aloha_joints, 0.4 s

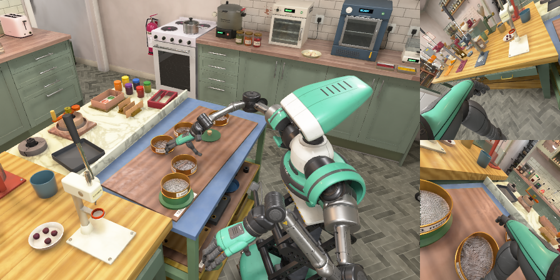R joints 77 77 -69 117 -124 71 -122, 519 -325 108, 0 1 -100, 97 -25 0, 96, tips 15 -37 106, 21 130 107, 4 130 108, -13 130 104, -30 124 85. L joints 51 68 -2 113 71 -103 22, 459 380 295, 0 0 -100, -100 0 0, 96, tips 15 12 123, 21 -106 124, 4 -106 125, -13 -107 122, -28 -104 102. Torso joints 236. Base. Camera 607 881 1051, -15 -80 -57, -99 17 2
[0.899, 1.181, -0.033, 1.966, 1.243, -1.798, 0.388, 1.00, 0.015, 0.012, 0.123, 0.021, -0.106, 0.124, 0.004, -0.106, 0.125, -0.013, -0.107, 0.122, -0.028, -0.104, 0.102, 1.336, 1.335, -1.198, 2.035, -2.170, 1.244, -2.122, 1.00, 0.015, -0.037, 0.106, 0.021, 0.130, 0.107, 0.004, 0.130, 0.108, -0.013, 0.130, 0.104, -0.030, 0.124, 0.085, 0.236, 0.000, 0.000, 0.000]

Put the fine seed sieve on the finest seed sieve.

[0.899, 1.181, -0.034, 1.966, 1.242, -1.798, 0.388, 1.00, 0.015, 0.012, 0.123, 0.021, -0.106, 0.124, 0.004, -0.106, 0.125, -0.013, -0.107, 0.122, -0.028, -0.104, 0.102, 1.317, 1.368, -1.204, 2.036, -2.169, 1.207, -2.134, 1.00, 0.015, -0.037, 0.106, 0.021, 0.130, 0.107, 0.004, 0.130, 0.108, -0.013, 0.131, 0.104, -0.030, 0.125, 0.084, 0.236, 0.000, 0.000, 0.000]
